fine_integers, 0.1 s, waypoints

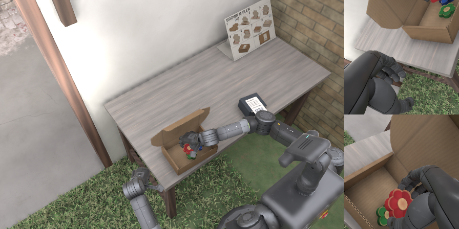R 528 143 893, -1 -1 -100, 96 28 -1, 55, tips 15 10 124, 21 78 125, 4 84 125, -13 76 121, -28 90 109. L 496 420 911, 0 0 -100, -77 64 0, 40, tips 15 -19 124, 21 -74 125, 4 -74 126, -12 -75 121, -28 -77 109. Base. Camera -1 580 2153, 49 -32 -81, -59 -81 -3
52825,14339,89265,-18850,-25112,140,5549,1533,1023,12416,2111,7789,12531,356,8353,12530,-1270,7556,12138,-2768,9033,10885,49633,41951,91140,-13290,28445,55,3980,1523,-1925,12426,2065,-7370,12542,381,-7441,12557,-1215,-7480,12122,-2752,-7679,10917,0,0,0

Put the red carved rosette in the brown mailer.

55089,18255,88402,-18698,-25286,22,4106,1492,2232,12318,2088,7061,12442,368,7939,12489,-1255,7365,12101,-2760,9046,10895,49685,41884,91096,-13178,28532,-7,4064,1494,-1874,12429,2060,-7343,12526,384,-7404,12546,-1211,-7417,12116,-2713,-7734,10915,15,0,3
